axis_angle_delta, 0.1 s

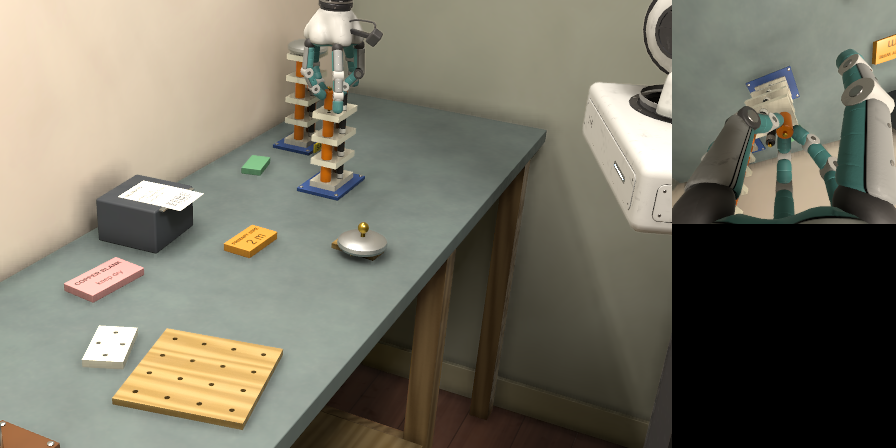R 543 -452 192, 1 2 -100, 100 -10 1, 14, tips 0 -15 145, 90 -29 145, 9 13 146, -8 12 145, -89 -29 145. Camera 437 1116 673, 5 -90 -43, -100 -8 5

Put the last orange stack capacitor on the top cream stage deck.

position: 0.1 0.0 -0.4; gripper: 0.0; thumb: 0.0 2.3 -1.6; index: 0.0 0.0 0.0; middle: -1.2 -2.0 -1.5; ring: 1.2 -1.6 -1.3; little: 0.0 0.0 0.1
